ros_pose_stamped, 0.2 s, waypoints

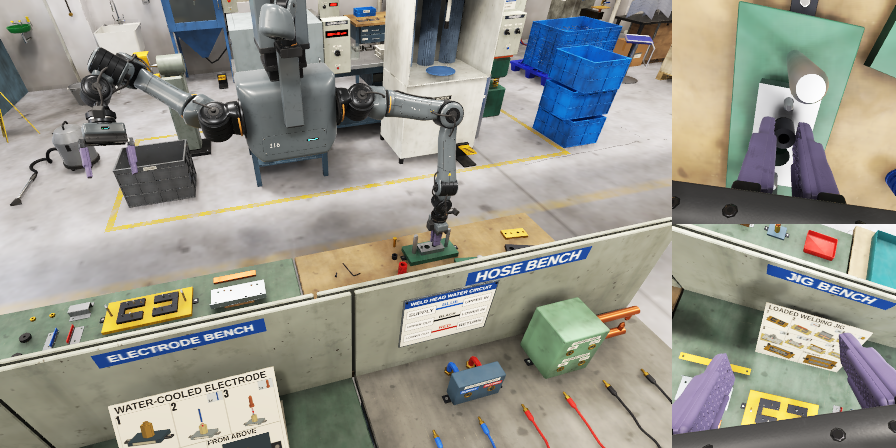R 301 -520 1564, 59 -1 -81, 34 -90 26, 94. L 165 567 922, 0 1 -100, 100 -3 0, 19. Base. Camera 1315 -181 2072, -76 19 -62, 27 96 -3
right_pose: {position: {x: 0.3007, y: -0.5203, z: 1.5637}, orientation: {x: 0.927, y: 0.210, z: 0.302, w: 0.073}}
right_gripper: {position: 0.0940}
left_pose: {position: {x: 0.1646, y: 0.5675, z: 0.9216}, orientation: {x: -0.717, y: -0.697, z: -0.002, w: 0.002}}
left_gripper: {position: 0.0186}
base: {forward: 0.0000, left: 0.0000, turn_left: 0.000}

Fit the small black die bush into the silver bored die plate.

left_pose: {position: {x: 0.1646, y: 0.5675, z: 0.9206}, orientation: {x: -0.717, y: -0.697, z: -0.002, w: 0.002}}
left_gripper: {position: 0.0000}
